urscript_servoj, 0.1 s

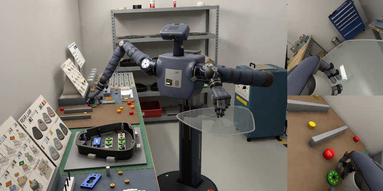R joints 35 121 -96 104 74 5 37, 220 -664 15, 0 1 -100, 88 -47 0, 28, tips 16 17 107, 16 76 108, 6 44 74, -10 40 66, -21 39 59. L joints 62 90 -48 133 52 -98 82, 429 445 234, 13 14 -98, -68 -71 -19, 7, tips 16 -35 124, 24 -58 125, 7 -57 125, -10 -43 56, -22 -42 51. Torso joints 703. Base. Camera 1667 956 734, -76 -59 -29, -60 80 -4
servoj([0.6071, 2.1102, -1.6719, 1.8076, 1.2920, 0.0807, 0.6518]) # right
rq_move(182) # right
set_thumb([0.016, 0.017, 0.107]) # right
set_index([0.016, 0.076, 0.108]) # right
set_middle([0.006, 0.044, 0.074]) # right
set_ring([-0.010, 0.040, 0.066]) # right
set_little([-0.021, 0.039, 0.059]) # right
servoj([1.0885, 1.5651, -0.8332, 2.3256, 0.9030, -1.7029, 1.4351]) # left
rq_move(236) # left
set_thumb([0.016, -0.035, 0.124]) # left
set_index([0.024, -0.058, 0.125]) # left
set_middle([0.007, -0.057, 0.125]) # left
set_ring([-0.010, -0.043, 0.056]) # left
set_little([-0.022, -0.042, 0.051]) # left
set_torso([0.703])
set_base([0.000, 0.000, 0.0000])

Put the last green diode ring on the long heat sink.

servoj([0.7051, 2.0905, -1.7291, 1.7933, 1.3067, 0.0410, 0.5973]) # right
rq_move(181) # right
set_index([0.017, 0.076, 0.108]) # right
servoj([1.0906, 1.5639, -0.8308, 2.3273, 0.9029, -1.7074, 1.4347]) # left
rq_move(255) # left
set_thumb([0.018, -0.055, 0.116]) # left
set_index([0.022, -0.048, 0.121]) # left
set_middle([0.005, -0.047, 0.120]) # left
set_ring([-0.010, -0.043, 0.055]) # left
set_little([-0.021, -0.041, 0.052]) # left
